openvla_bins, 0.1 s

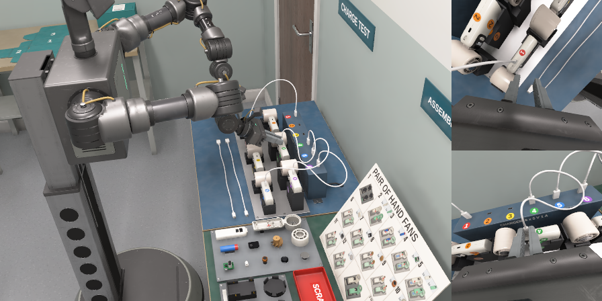R 187 -37 1724, 89 31 34, 12 57 -82, 10. L 40 -113 1875, 28 87 42, -84 43 -34, 28. Base. Camera 1105, -8 -81 -58

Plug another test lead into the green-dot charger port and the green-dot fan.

128 129 129 128 128 129 0 128 128 128 128 128 128 64 128 128 128
